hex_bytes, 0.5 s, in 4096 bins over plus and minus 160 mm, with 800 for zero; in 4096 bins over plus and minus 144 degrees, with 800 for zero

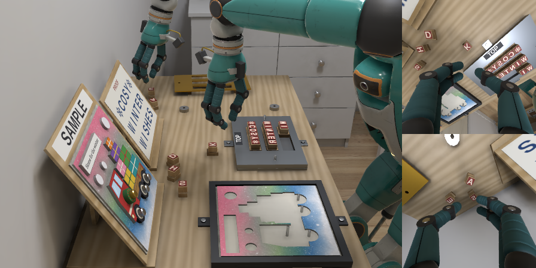R -144 469 1165, -25 97 -2, -49 -15 -86, 27, tips 0 -23 146, 12 21 147, -12 22 146. L 50 454 883, 0 100 1, 73 0 68, 20, tips 0 19 145, 12 -18 147, -12 -18 147. Base. Camera 1408, 0 49 87, 100 1 0

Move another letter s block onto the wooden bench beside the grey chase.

77C8729337F77F277CC8980080080080080080080080080080E7C78007FB80182FD65800800800800800800800800800800800800
